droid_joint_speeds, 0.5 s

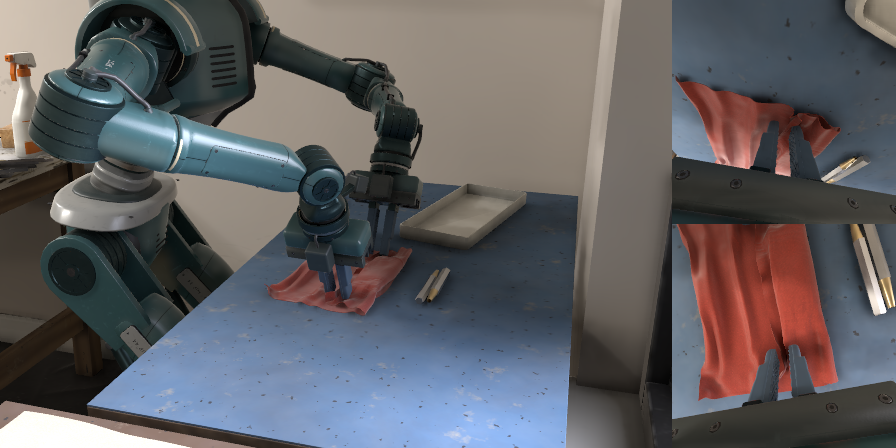R joints 63 83 -86 120 -86 54 -47, 354 -284 20, 9 41 -91, 98 -21 0, 14. L joints 69 12 -87 91 80 -65 -24, 393 -107 19, -9 -43 -90, 98 -19 -1, 14. Torso joints 317. Base. Camera 502 -1342 475, -13 94 -32, 99 15 1

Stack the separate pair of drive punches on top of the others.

[0.06, 0.05, 0.05, 0.11, 0.01, 0.09, 0.09, 0.73, 0.07, 0.07, 0.00, 0.16, 0.04, -0.02, 0.09, 0.87, 0.001, 0.000, 0.000, 0.000]
